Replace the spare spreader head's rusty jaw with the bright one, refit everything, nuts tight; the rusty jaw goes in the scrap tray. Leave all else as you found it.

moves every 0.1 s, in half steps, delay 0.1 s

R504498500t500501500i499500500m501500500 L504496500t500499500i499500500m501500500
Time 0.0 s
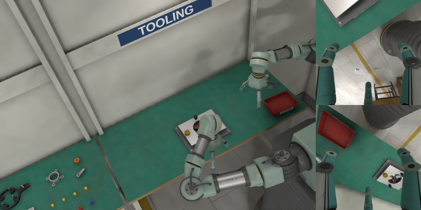C550 R573833524500600500410500456142t500418647i571541647m429541647e640786541 L511851458500600500590500544142t500582647i571459647m429459647e487812395

R506506504500502500500t500509500i492496500m508496500 L508498510500508500500t500491500i492505500m508505500
R512522509500508500500t500512500i490494500m510494500 L517498525500522500500t500488500i490506500m510506500
R523546519500514500500t500511500i491494500m509494500 L531502553500542500500t500489500i490506500m510506500
R533568528500522500500t500508499i491495499m509495499 L546502580500562500500t500492500i491505500m509505500
R542582536500526500500t500506500i491495500m509495500 L557504601500580500500t500494500i490506500m510506500
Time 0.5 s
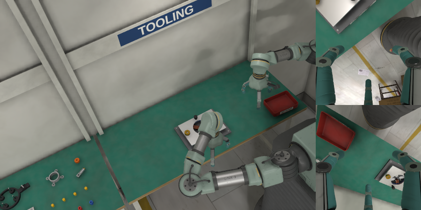C550 R575837526500600500408500460122t500431647i560535647m440535647e641788543 L514851462500600500595500531123t500569647i560465647m440465647e487813400

R544588538500528502500t500505500i491495500m509495500 L565504615500592500500t500495500i490506500m510506500
R540578532500524502500t500506500i490494500m510494500 L568504621502598500500t500495500i490505500m510505500
R531560525500518500500t500507500i490494500m510494500 L570506623502600500500t500493500i490506500m510506500
R521538515500512500500t500508500i490494500m510494500 L570506623502600500500t500492500i490506500m510506500
Rt500508500i490494500m510494500 L570506623502600500500t500492500i490506500m510506500e537492640
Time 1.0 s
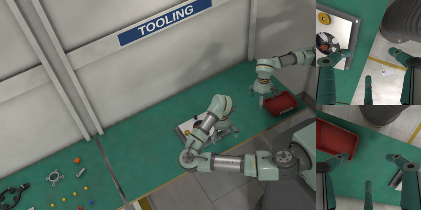C550 R582853532500600500403500476094t500441647i546526647m454526647e650801547 L527853486501600500594499467094t500560647i545474647m455474647e488814429

Rt500508500i490494500m510494500 L568504619502596500500t500492500i490506500m510506500
Rt500508500i490494500m510494500 L565504611502590500500t500491500i490506500m510506500
Rt500508500i489494500m511494500 L554502594502576502500t500491500i489506500m511506500
Rt500511500i489494500m511494500 L543502570502560502500t500489500i490506500m510506500
Rt500512500i495497500m505497500 L528500545502538500500t500488500i495503500m505503500
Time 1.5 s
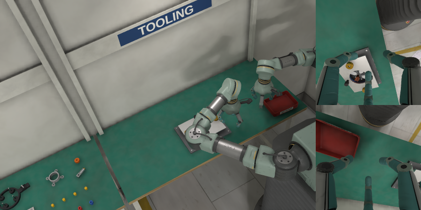C550 R583855533500600500403500478063t500453647i531518647m469518647e651803548 L541854509500600500556500417062t500547647i531482647m469482647e497810454

Rt500512500i496497500m504497500 L515500521500520500500t500488500i496502500m504502500
Rt500512500 L506498508t500491500
Rt500509497i486492495m514492495 Lt500490497i485508495m514508495
Rt500503500i499500500m501500500 Lt500496500i499501500m501501500
Rt500501500 Lt500491497i491506496m509506496
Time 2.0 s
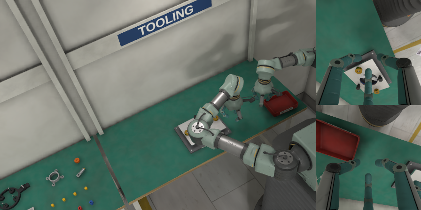C550 R583855533500600500403500478035t500471645i521512645m479512645e651803548 L543855513500600500545500411035t500530646i520488645m480488645e500809460

Lt500500501i506497502m494497502
hold
R504496498 L504496498
hold
L504494496m499499500
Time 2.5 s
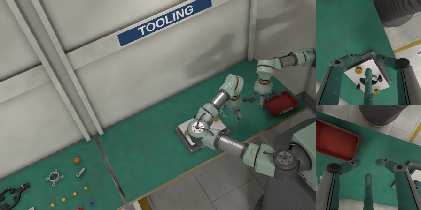C550 R583855533500600500403500478042t500470646i525514647m475514647e651803548 L543855513500600500545500411040t500529646i524486647m476486647e500809460

Li501499500
L502496498
R502496498
hold
B500501500
B502507500
B506519500
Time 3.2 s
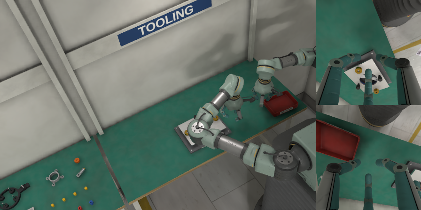C550 R583854533500600500403500478042t500470646i525515647m475514647e651803548 L543854513500600500545500411042t500529646i525485647m475486647e500809460

B511532501
B515544501
B517554501
B519560501
B520563501
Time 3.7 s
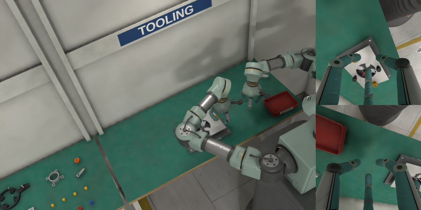C550 R565855530500600500403500477042t500470646i525515647m475514647e633803545 L525854510500600500545500411042t500529646i525485647m475486647e482809457

B521563502
B520560501
B518554501
B514546501
B511536501
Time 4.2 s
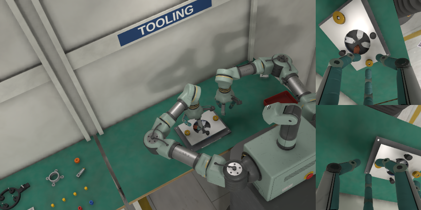C550 R534854526500600500403500477042t500470646i525515647m475515647e601803541 L495854505500600500546500411042t500529646i525485647m475486647e449809452

B507523501
B503510500
hold
hold
hold
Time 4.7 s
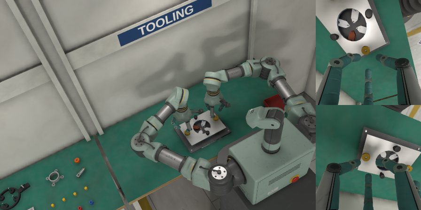C550 R521854523500600500403500477042t500470646i525515647m475515647e590803539 L481854503500600500546500411042t500529646i525485647m475486647e439808450

hold
hold
hold
hold
hold
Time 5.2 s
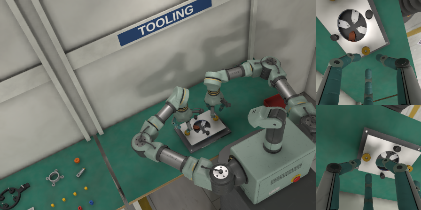C550 R521854523500600500403500477042t500470646i525515647m475515647e589803539 L481854503500600500546500411042t500529646i525485647m475486647e438809450

R506512502 L506512502500508500500
R506530504 L506530506500518500500
R508554506500502500500 L506554510500530500500
R508564506 L509564512500538500500
R508562504 L508562510502536500500e504518506
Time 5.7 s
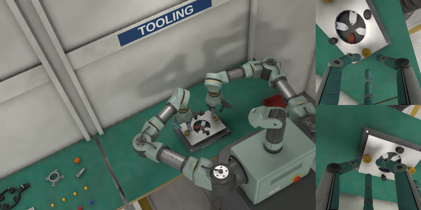C550 R522858524500600500403500477042t500470646i525515647m475515647e590806539 L482858504500600500539500408042t500529646i525485647m475486647e439811450

R506552502 L506554504502528500500e502514502
R504540500 L504540500e504514504
R502532498 L502530498
L502518498500502500500
R502510500
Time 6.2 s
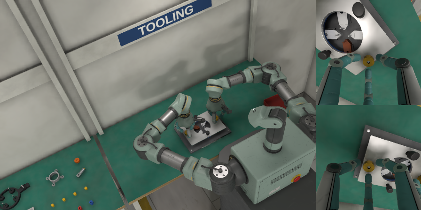C550 R523869524500600500403500478042t500470646i525515647m475515647e591813539 L483869505500600500522500402042t500529646i525485647m475486647e439814450

hold
Rt500503501i496498500m504498500 L502498500t500496500i496502500m504502500
Rt500504501i495497500m505497500 Lt500495500i495503500
Rt500505500 Lt500495500m504502500
Rt500506500i495497500m505497500 Lt500495500i495503500m504503500
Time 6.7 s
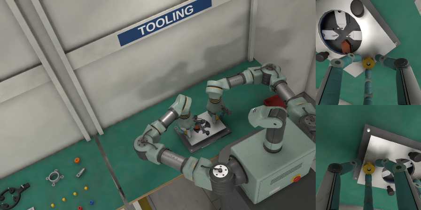C550 R522871524500600500403500478037t500473647i522513647m478513647e591814539 L483871505500600500522500402036t500526647i523487647m477487647e439815450

Rt500506500i495497500m505497500 Lt500495500i495503500m504503500
Rt500506500i495497500m501499500 Lt500495500i495503500m504502500
Rt500506499i499499499 Lt500501500i495503500m505502500
R502498498t500506500m500500499 Lt500498499i496502498m503502499
Rt500504498i493496497m508496497 Lt500493497i492505495m508505496
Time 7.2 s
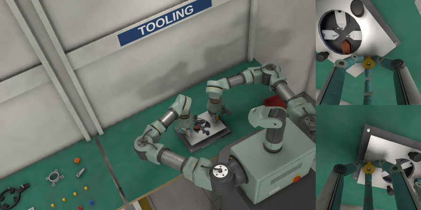C550 R522871524500600500402500478026t500481647i519511647m480512648e591814539 L483871505500600500522500402026t500522647i518490648m482489647e439815450

Rt500507497i488493495m513493495 Lt500489495i487507492m512507493
Rt500510494i484490492m517490492 Lt500489495i487507493m513507493
Ri485491493
Ri485492493m515492493 Lt500490496
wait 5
L502494498
hold
hold
R502496498500454500500 L502494498500452502500
R502496498500406500500 L502494498500402502500
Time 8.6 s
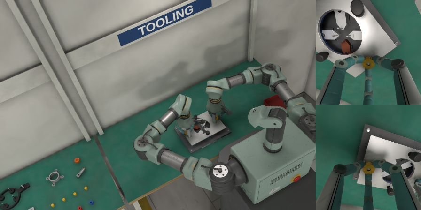C550 R522871524500600500402500478023t500482646i517510647m481510647e591814539 L483871505500600500522500402024t500520646i517490646m482490646e439815450

R502496500500366500500 L502494500500362500500e506536504
R502496498500354500500 L502496498500350500500i487507494m511509494
R502496498500352500500 L502494498500346500500e508548502
R502496498500350500500 L502494498500346500500
R502496498500350500500m516494493 L502496498500344500500
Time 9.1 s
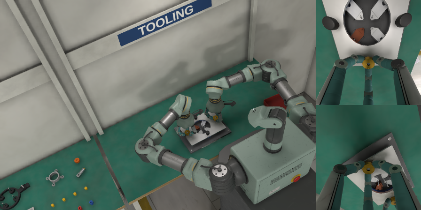C550 R522871525500600500449500414023t500481646i517510647m481510647e591808539 L483871505500600500587500451024t500520646i517491646m482490646e440821450

R502496498500350502500 L502496498500346502500e514548505
R504496496500352502500 L504494498500346502500
R504496496500354500500 L504494500500350502500e510522508
R504496496500356500500 L504494500500352500500e504508504
R504496496500356500500 L502494498500352500500e502502502
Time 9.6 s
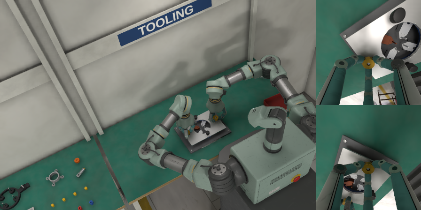C550 R522871525500600500549500413023t500481646i517509647m481509647e591801539 L483871505500600500584500554024t500520646i517490647m482490646e442830451

R504496496500358500500 L502496498500352500500e502504502
R504496496500358500500 L504494500500352500500e502502502
R504496496500358500500 L504494500500352502500e502498504
R506496498500356500500 L502494500500352502500e502498504
R506496498500356500500 L504496500500352502500e502500504
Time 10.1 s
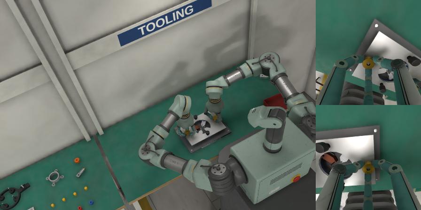C550 R522871525500600500600500495023t500480647i517509647m482509647e589795538 L483871505501600500495500600024t500520646i517490647m482490646e442830451

R506496498500356500500 L502494500500352500500e502500504
R506496498500358498500 L502494500500352500500e500498502
R506496498500358498500 L502494500500352500500e502498504
R506496498500358500500 L502494500500352500500e502502502
R506496498500356500500 L502494500500352502500e502498504
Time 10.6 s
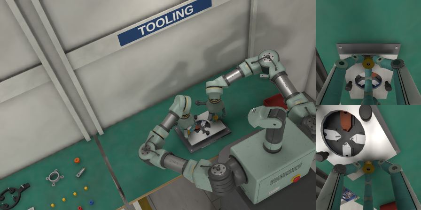C550 R522871525500600500565500576023t500480647i518509647m482510647e588790537 L483871505501600500417501555024t500520646i517490647m482490646e442830451

R506496498500356500500 L502496500500352502500e502500504
R506496500500356500500 L502494500500352502500e502500504
R506496500500358500500 L502494500502352500500e502498504
R504496500500358500500 L502494500502352500500
R504496500500368500500t500508497i489496495m510495496 L502496500500362500500t500493497i491506495m509506495
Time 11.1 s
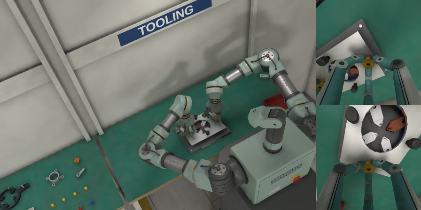C550 R522871524500600500461500592023t500481646i518509647m483510647e588787536 L483871505500600500415500447024t500520646i517490647m482490646e443831451

R504496500500404498500t500502499i497499499m503499499 L502496500500400500500t500498499i497502499m503502499
R504496500500456500500t500499500i501500500m499500500 L502496500500454500500t500501500i500499500m499500500e500496502
R504498500502532500500t500497500i502500500m498501500 L502496500500532502500t500502500i501498500m497499500e486454499
R504498500500596500500t500496500i503501500m498502500 L502496498500596500500t500503500i502498500m497498500e480430497
R502498498500638500500t500496500i503502500m497502500 L502496498500638500500i502498500m497498500
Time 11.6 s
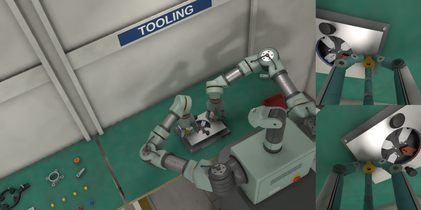C550 R522870524500600500418500558027t500479647i520510648m481511647e587785535 L483871505500600500458500409027t500522647i519490647m481489647e443831451

R502498500500654500500 L502496498500652500500
R502498498500656500500 L502498498500656500500
R502498498500658500500t500499500i501501499m499500499 L502498498500658500500i502499500
R502498498500658500500i500501499 L502498498500658500500
R502498498500660500500 L502496498500658500500t500501500
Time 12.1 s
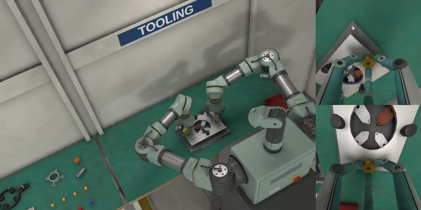C550 R522871525500600500507500600034t500475647i523512647m478513647e588788536 L483871505500600500401500489033t500525647i521488647m478487647e440818450

R502498500500658500500i499500500 L502496500500658500500
R502496498500658500500 L502496500500658500500i500500499
R504498498500658500500 L502498500500658500500
R502496498502660500500e502532506 L502498498500658500500
R502498500502660500500 L502496498500660500500
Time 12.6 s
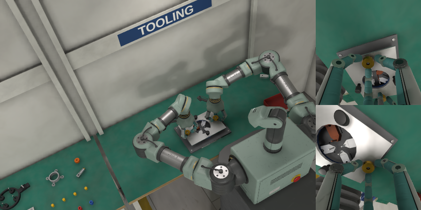C550 R522871524500600499593500537035t500475647i522513647m478513646e589792537 L483871505500600500446500584034t500525647i522487646m478487647e439810450

R502498500500658500500 L502496498500660500500
R502498500500658500500 L502496498500660500500
R504498498500658500500 L502498498500658500500
R502498498500658500500 L502498500500658500500
R502498498500658500500 L502496500500658500500
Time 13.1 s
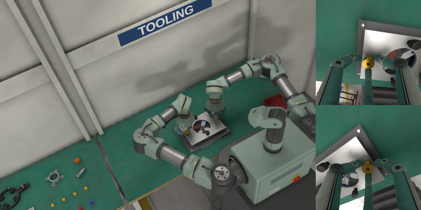C550 R522871525500600500574500433034t500475647i522512647m478513646e590799539 L483871505500600499553500585034t500525647i522487646m478487647e439802451

R502498498500658500500 L502496500500658500500
R502498498500660500500 L502496498500658500500
R502496498500660500500 L502498498500658500500
R502498498500660500500 L502498498500658500500
R502498500500658500500 L502498498500658500500
